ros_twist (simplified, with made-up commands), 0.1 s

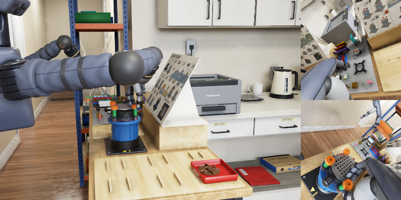R 499 -134 194, 1 4 -100, -1 100 4, 31, tips 15 24 125, 23 70 126, 6 69 125, -10 40 66, -21 39 59. L 471 305 240, 0 0 -100, -100 0 0, 96, tips 15 12 123, 21 -106 124, 4 -106 125, -13 -107 122, -28 -104 102. Base. Camera -62 -1149 446, 52 83 -20, 85 -53 -1

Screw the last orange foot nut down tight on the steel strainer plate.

right_twist: {linear: {x: 0.000, y: 0.006, z: -0.006}, angular: {x: -0.02, y: 0.08, z: 2.12}}
right_gripper: {position: 0.031}
right_thumb: {thumb_x: 0.000, thumb_y: 0.000, thumb_z: 0.000}
right_index: {index_x: 0.000, index_y: 0.000, index_z: 0.000}
right_middle: {middle_x: 0.000, middle_y: 0.000, middle_z: 0.000}
right_ring: {ring_x: 0.000, ring_y: 0.000, ring_z: 0.000}
right_little: {little_x: 0.000, little_y: 0.000, little_z: 0.000}
left_twist: {linear: {x: 0.000, y: 0.000, z: 0.000}, angular: {x: 0.00, y: 0.00, z: 0.00}}
left_gripper: {position: 0.096}
left_thumb: {thumb_x: 0.000, thumb_y: 0.000, thumb_z: 0.000}
left_index: {index_x: 0.000, index_y: 0.000, index_z: 0.000}
left_middle: {middle_x: 0.000, middle_y: 0.000, middle_z: 0.000}
left_ring: {ring_x: 0.000, ring_y: 0.000, ring_z: 0.000}
left_little: {little_x: 0.000, little_y: 0.000, little_z: 0.000}
cmd_vel: {linear: {x: 0.000, y: 0.000}, angular: {z: 0.00}}
